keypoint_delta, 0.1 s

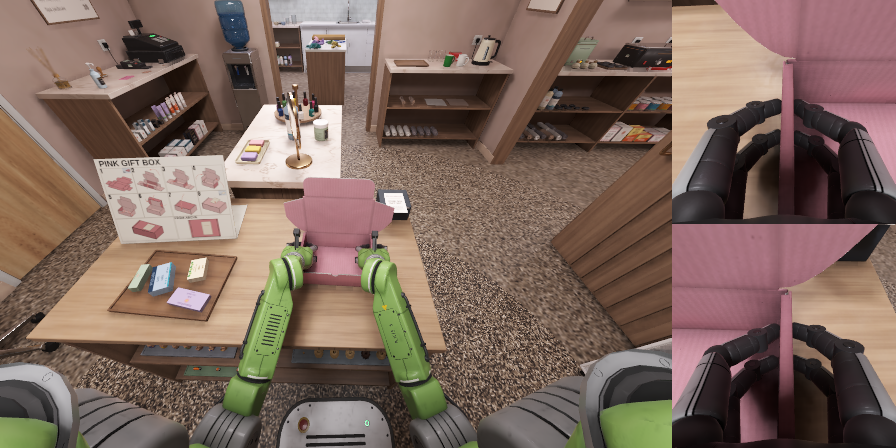R 119 621 459, 7 64 77, 100 -6 -4, 5, tips 19 -9 145, 18 12 146, -18 10 143, -18 -14 143. L -114 620 467, 1 64 77, 100 5 -6, 6, tips 19 14 146, 18 -8 145, -18 -7 146, -18 15 144. Base. Camera 656, 0 73 69, 100 0 0

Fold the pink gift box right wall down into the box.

R499527495505494505496495505t500505498i500486495m500498500r500499500 L501513497491494507502495505t500494498i499505498m499509496r499496498
